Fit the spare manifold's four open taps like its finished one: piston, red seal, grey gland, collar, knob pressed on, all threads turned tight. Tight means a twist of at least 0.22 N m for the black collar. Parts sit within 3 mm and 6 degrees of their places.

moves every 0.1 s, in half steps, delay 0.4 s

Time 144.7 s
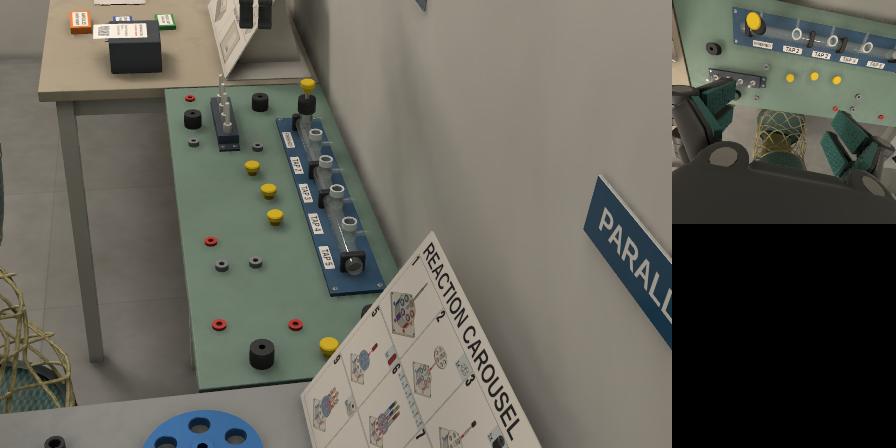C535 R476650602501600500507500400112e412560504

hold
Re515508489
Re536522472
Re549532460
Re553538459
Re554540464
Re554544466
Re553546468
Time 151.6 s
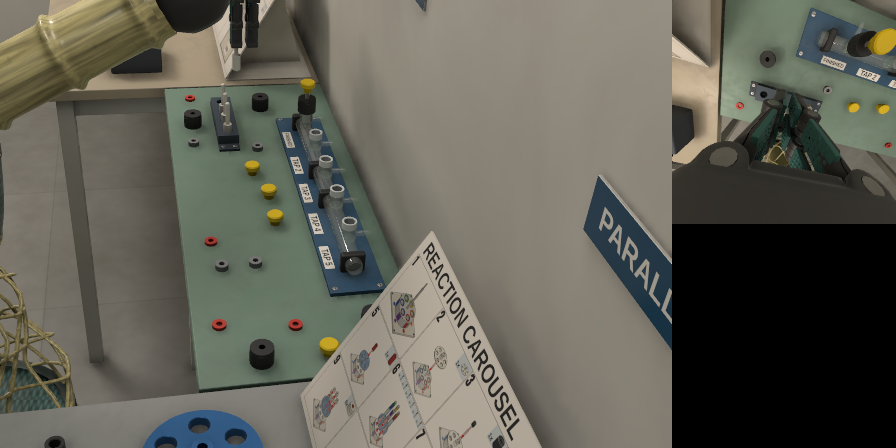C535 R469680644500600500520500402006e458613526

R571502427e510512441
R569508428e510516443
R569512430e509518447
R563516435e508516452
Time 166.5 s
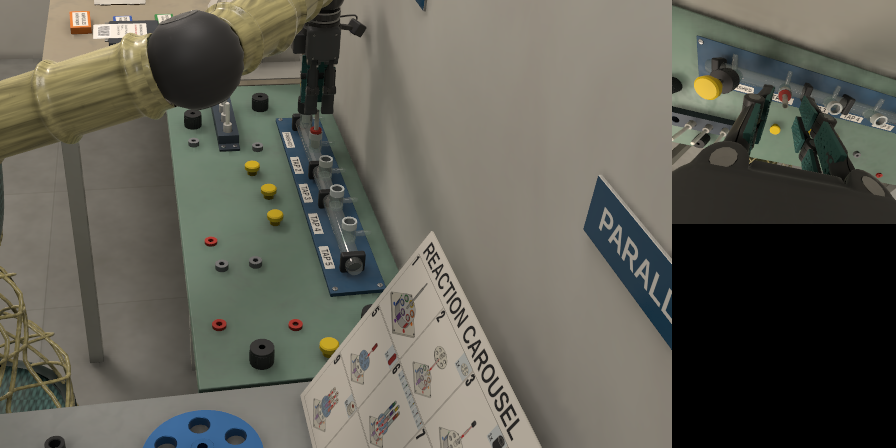C535 R503688604501600500518500402036e464620491

R434568533500506502500e507514529
R443576529500508502500e509520529
R457578523500508500500e510524525
R470576515500508500500e510526517
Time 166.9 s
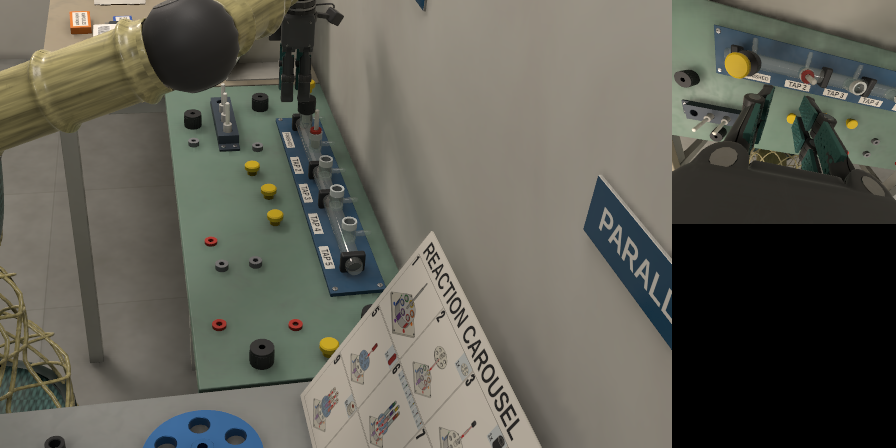C535 R491688611501600500512500401036e463617494

R484556508502506500500e509522513
R493536502502504500500e507516506
R498516501
R500508500
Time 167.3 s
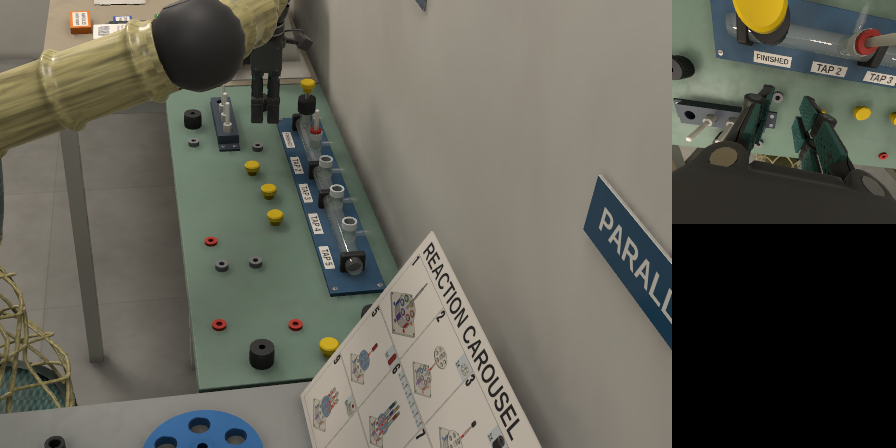C535 R480703617501600499507499400036e465621501

hold
R500500500
hold
hold
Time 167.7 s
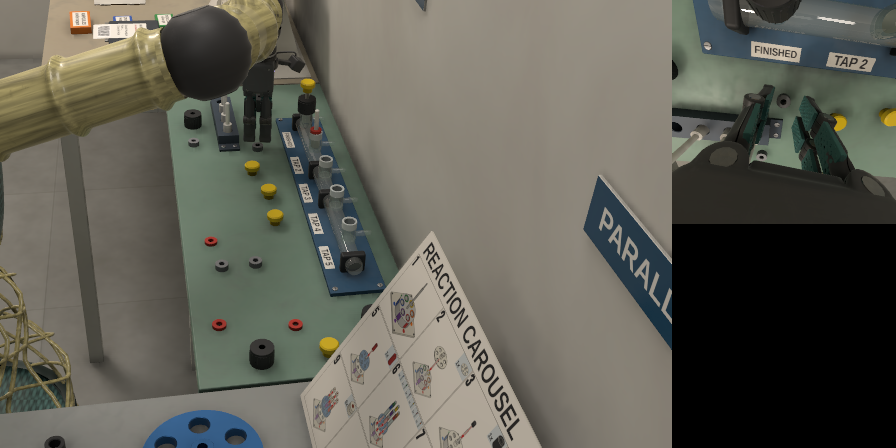C535 R477714618500600500503500400036e466624502

R500510500
R500522500
R500530500
R500528500e507520506
R500520500
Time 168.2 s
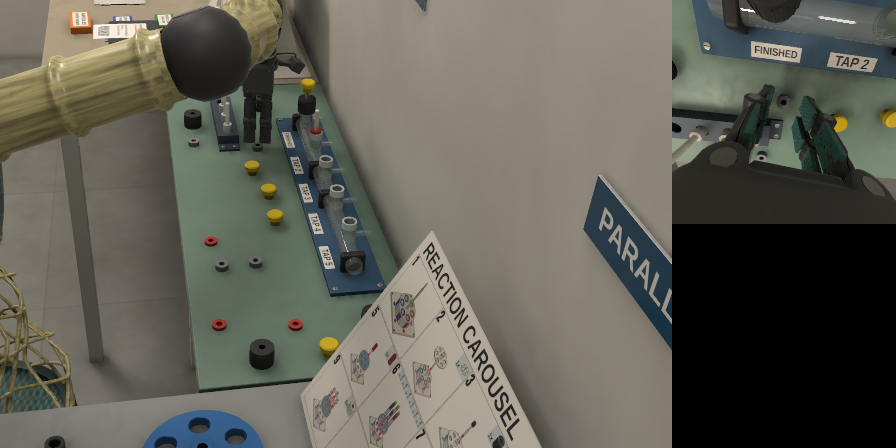C535 R477714618500600500503500400036e466624502

R500512500
hold
hold
R500500500500500500476
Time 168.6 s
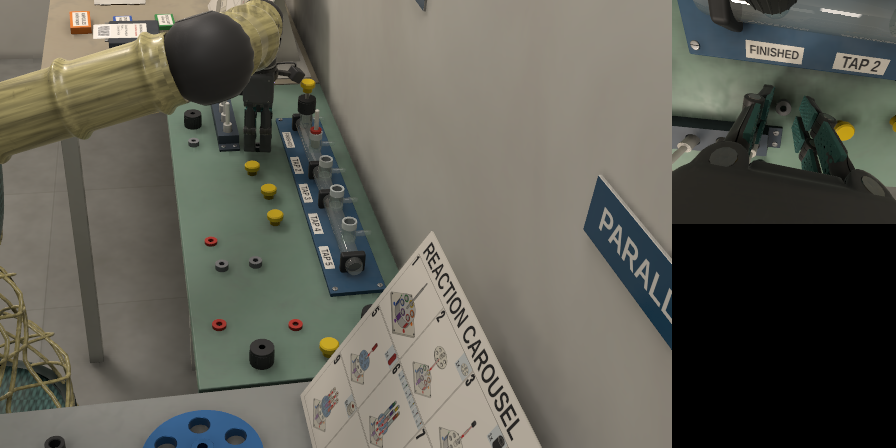C535 R477720618500600500503500400036e467627503

hold
hold
hold
hold
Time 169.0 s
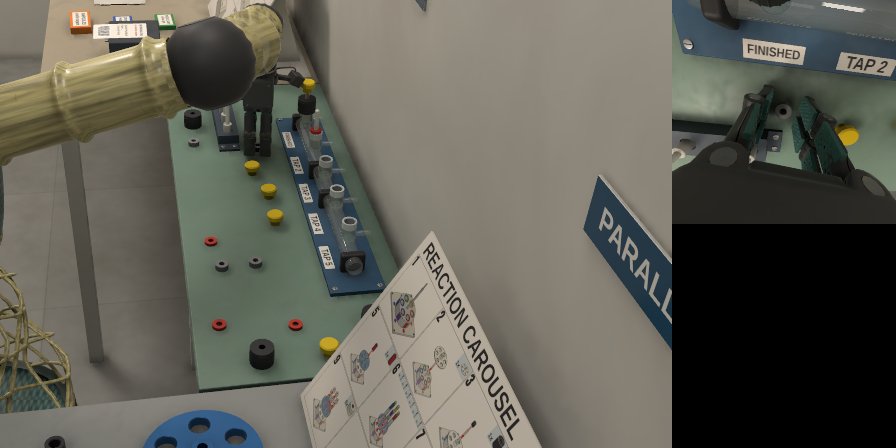C535 R477721618500600500503500400036e468628503

hold
R500488500
R500474500
R500450500500498500500e491478494
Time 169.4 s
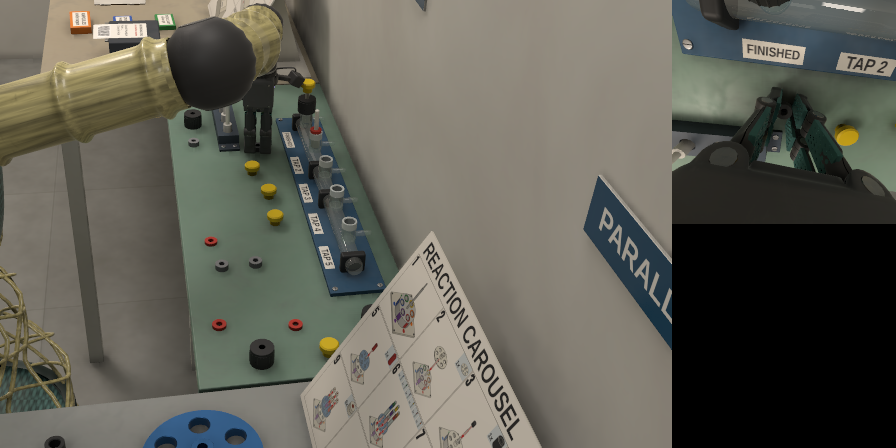C535 R477722618500600500503500400017e468628503

R502430499500496500500e490472491
R514418493500494500500e487468485
R526412488500492500500e488470481
R538418478498490501500e489476477
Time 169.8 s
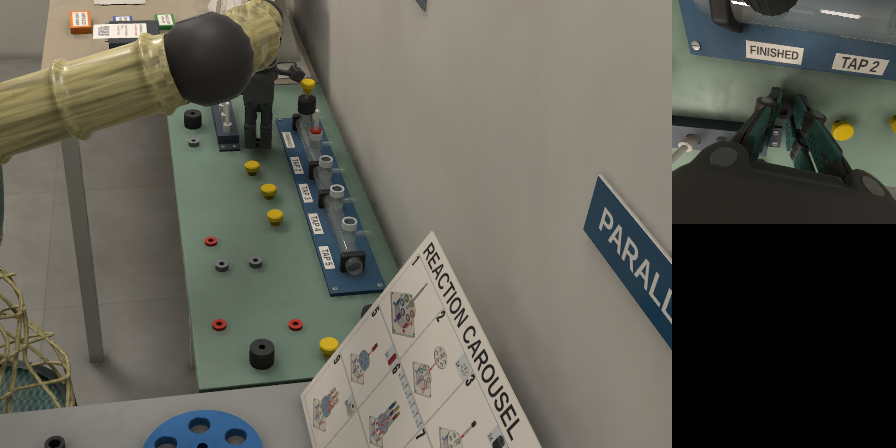C535 R477718618500600500503500400017e467626503

R552424474498490500500e492482475
R563438468500492500500e496492474
R571452464500492500500e498498475
R571470464500490500500e501506478
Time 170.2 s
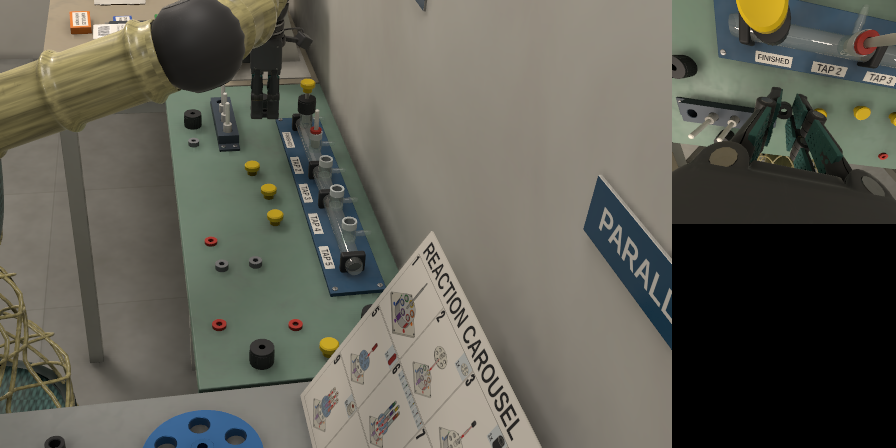C535 R481699616500600500509500400017e464620499

R566484467500492500500e502508482
R547498476500494498500e503508488
R526508486499494498500e503510495
R509510496
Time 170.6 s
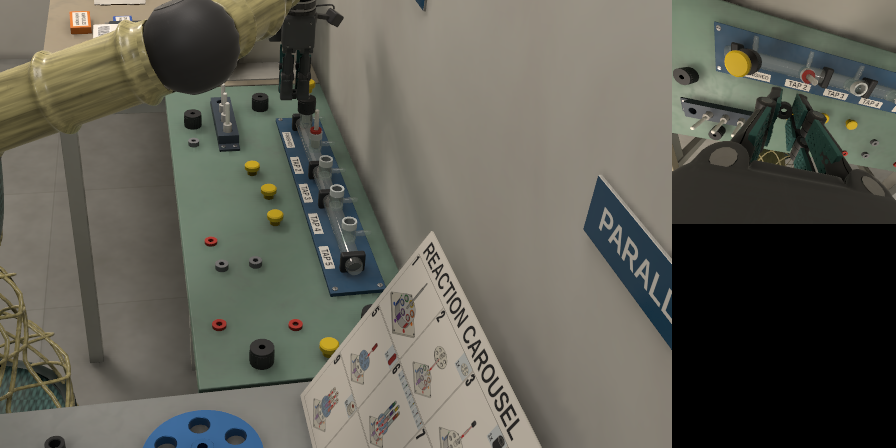C535 R495687609500600500515500401017e463618493

R502508500
R500506500
R498504500
hold
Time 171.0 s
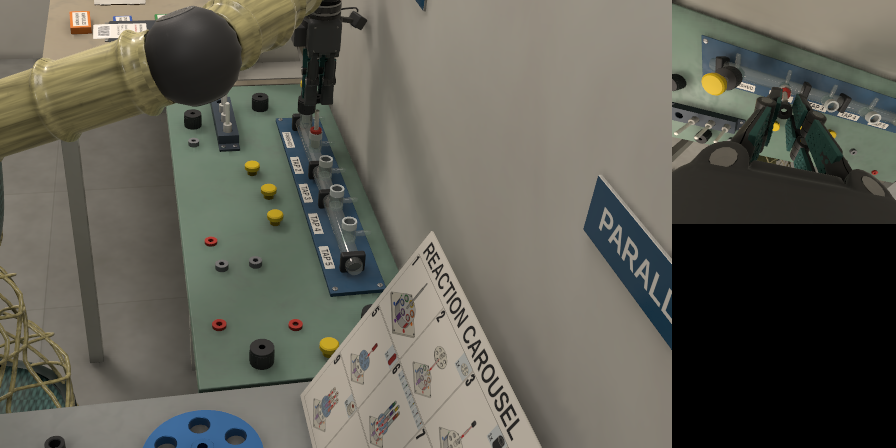C535 R504687604500600500520500402017e464620491

hold
hold
R500506500
R500512500
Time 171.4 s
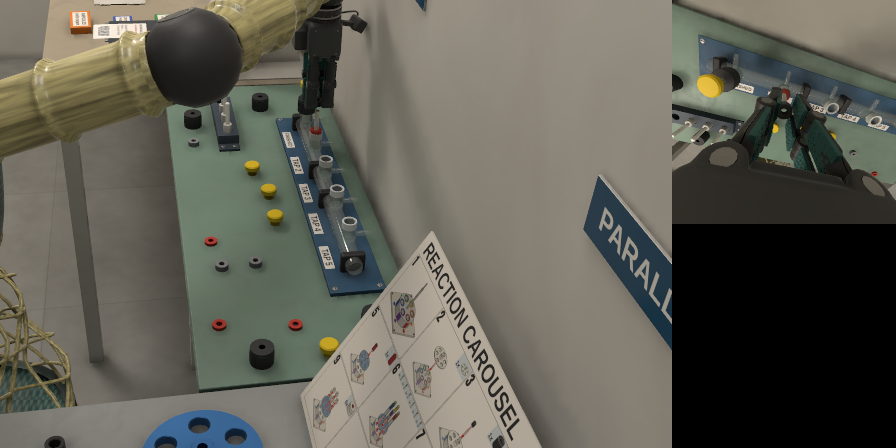C535 R504688604501600500520500402017e464620491

R500514500
R500512500
R500510502
R500508502
R500504500
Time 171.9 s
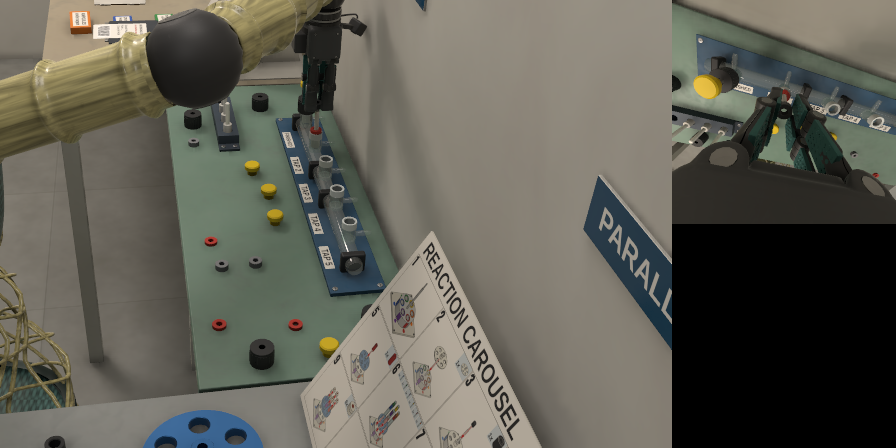C535 R504690604501600500520499402017e464621491

hold
hold
hold
R500508500
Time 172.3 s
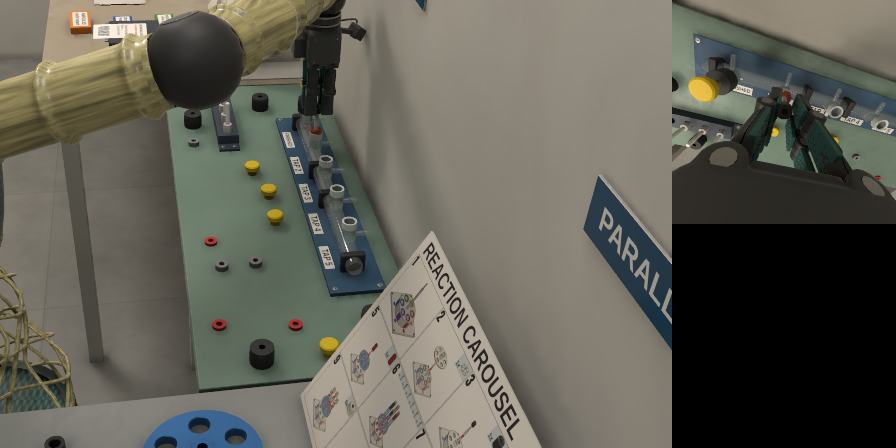C535 R504692604501600500520500402017e465622491

R500518500
R500528500e508518500
R500530500
R500528500
R500522502
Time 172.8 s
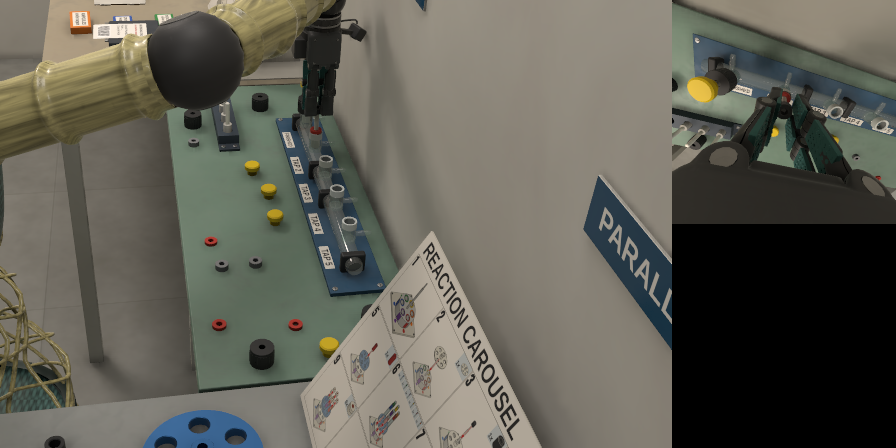C535 R504692604501600500520500402017e465622491

R498514501
R498506500
R500502500
hold
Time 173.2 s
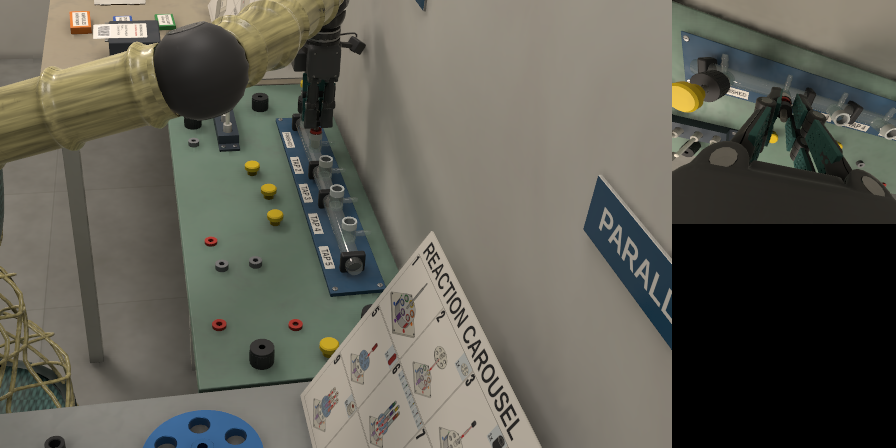C535 R504699604500600500520499402017e466625491

hold
hold
R500500500500500500531
hold
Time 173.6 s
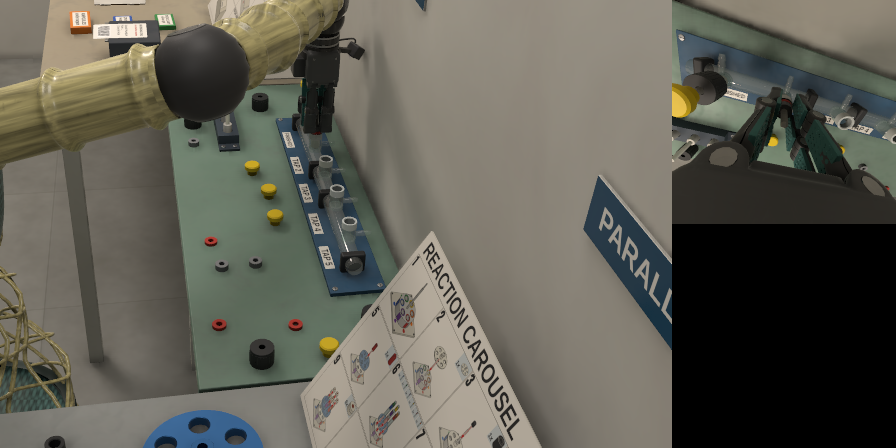C535 R504700604501600500520500402017e466625491

hold
R498500500
hold
hold
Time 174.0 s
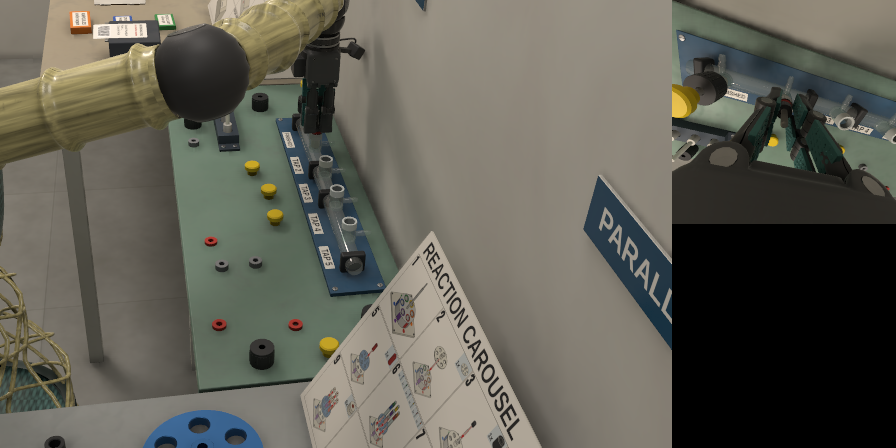C535 R504701604501600500520500402023e466625491

R500492500
R500480500e499498498
R499460504e496488501
R496436507e491474504
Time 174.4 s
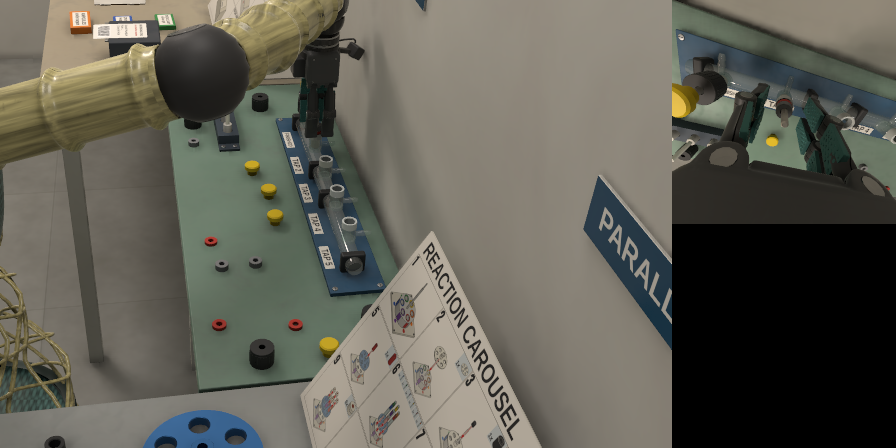C535 R504701604501600500520500402048e466625491

R488424522e487466518
R477428544e487466538
R465446568e488472557
R459466583e491480570
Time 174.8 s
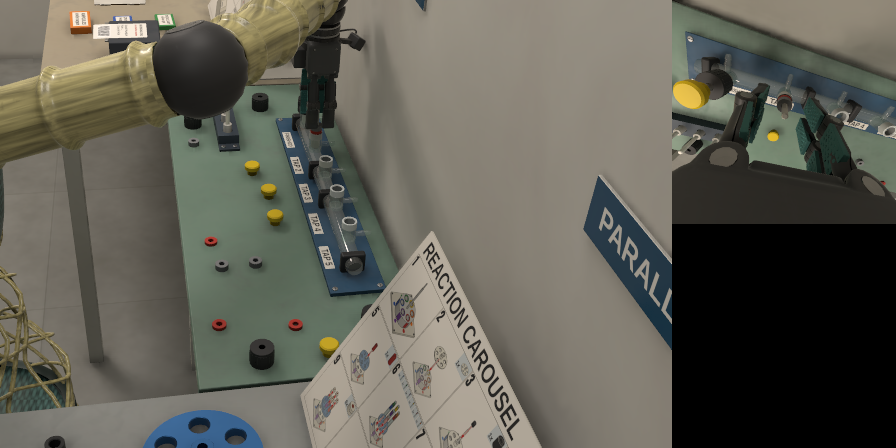C535 R504694604501600500520500402048e466624491

R453488589e494490577
R453502589e493496579
R453516589e493504579
R456526588e494510577
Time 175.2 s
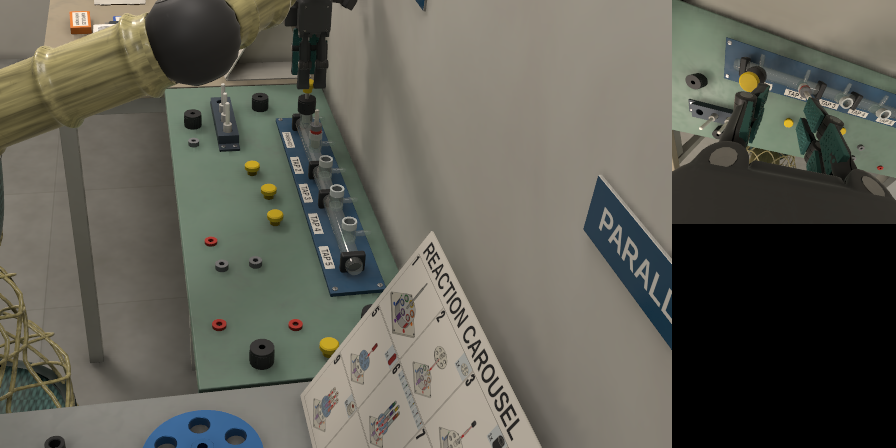C535 R498680616500600500520500402048e463617498

R457536584e494516575
R458546580e495522573
R461556575e495530569
R465566568e497534563
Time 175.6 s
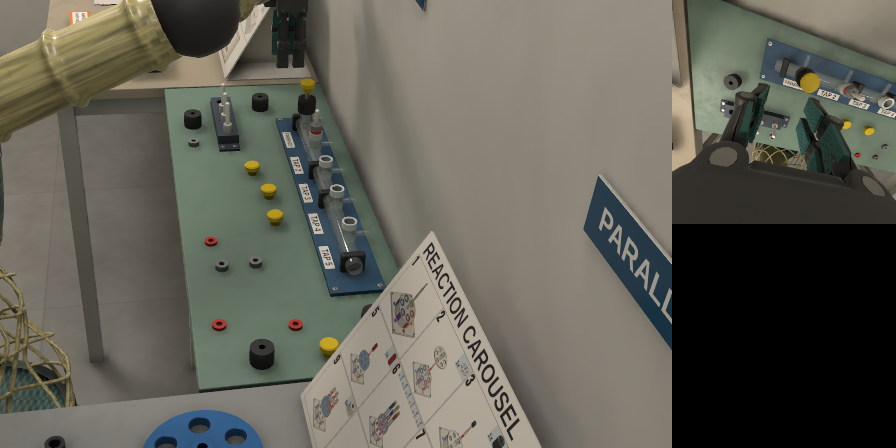C535 R488682635500600499520499402048e462616516

R472574555e497536553
R480578538e501536539
R488566522e504534524
R494546509
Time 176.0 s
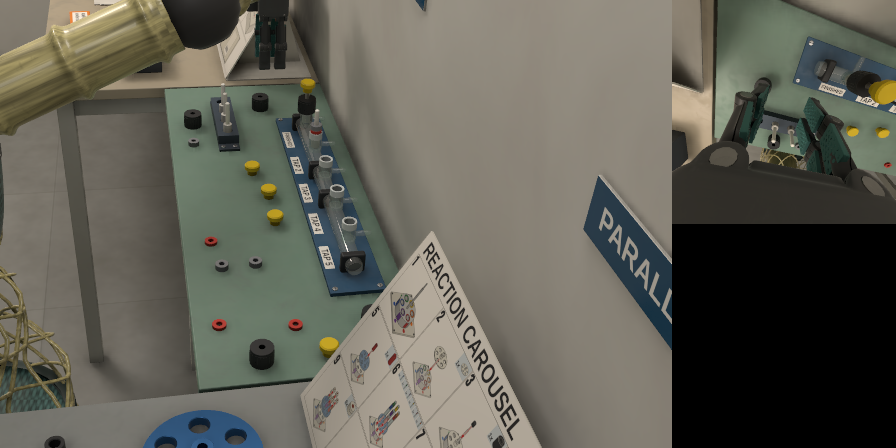C535 R480691651500600499520499402048e460621533

R497526503
R500512500
R500506500
hold
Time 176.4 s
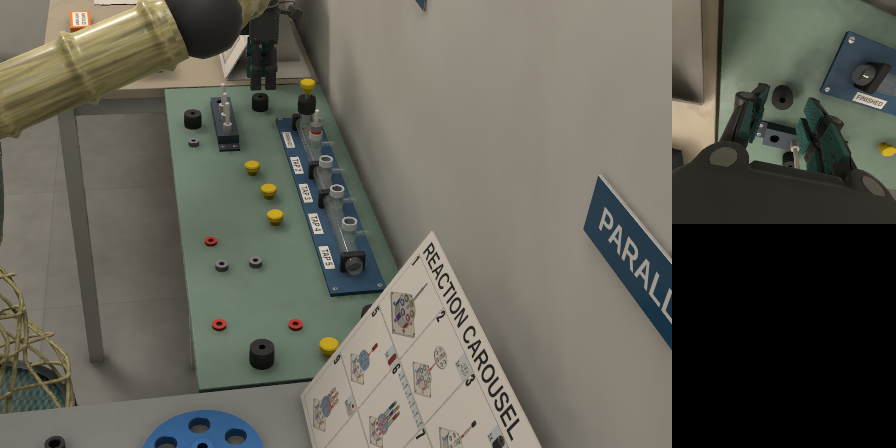C535 R475708660500600499520499402048e460629542

hold
hold
R500514500
R500528500
